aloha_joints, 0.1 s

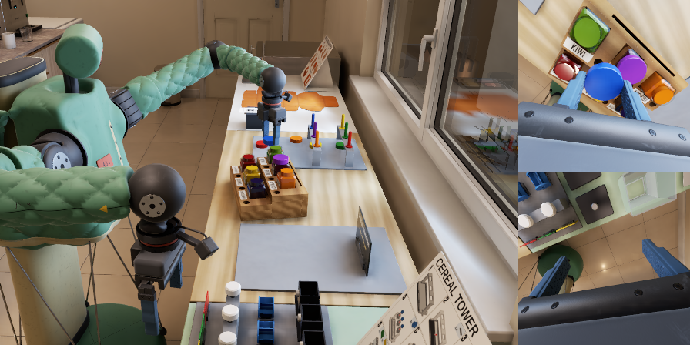R joints 14 110 -7 105 110 -92 12, 564 -686 292, 0 0 -100, 0 -100 0, 110. L joints 117 67 -106 126 104 -92 102, 596 320 201, 0 1 -100, 69 -72 -1, 53. Torso joints 498. Base. Camera 825 -1337 860, -14 89 -43, 99 17 2
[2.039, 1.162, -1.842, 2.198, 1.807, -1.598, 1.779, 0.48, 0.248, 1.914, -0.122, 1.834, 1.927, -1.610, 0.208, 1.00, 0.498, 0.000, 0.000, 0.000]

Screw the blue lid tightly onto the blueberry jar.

[2.056, 1.097, -1.854, 2.218, 1.832, -1.558, 2.195, 0.38, 0.249, 1.913, -0.123, 1.834, 1.927, -1.610, 0.208, 1.00, 0.499, 0.000, 0.000, 0.000]
